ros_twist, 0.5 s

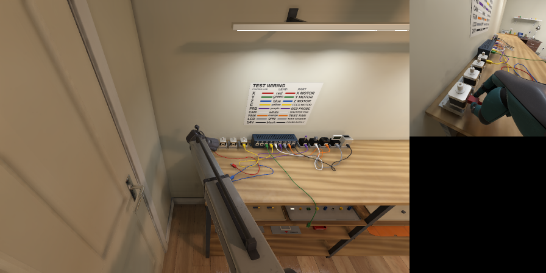R 866 -165 895, 48 -14 -87, -29 -96 0, 0, tips 15 38 120, 19 63 123, 7 32 70, -8 29 64, -17 30 57. Base. Camera 34 146 1704, 74 -23 -64, -30 -95 0

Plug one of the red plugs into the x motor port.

twist: {linear: {x: -0.020, y: 0.000, z: 0.024}, angular: {x: 0.00, y: 0.00, z: 0.01}}
gripper: {position: 0.000}
thumb: {thumb_x: -0.008, thumb_y: -0.036, thumb_z: 0.014}
index: {index_x: -0.006, index_y: 0.043, index_z: 0.010}
middle: {middle_x: 0.000, middle_y: 0.000, middle_z: 0.000}
ring: {ring_x: 0.002, ring_y: 0.001, ring_z: 0.005}
little: {little_x: -0.002, little_y: 0.000, little_z: 0.000}
cmd_vel: {linear: {x: 0.000, y: 0.000}, angular: {z: 0.000}}
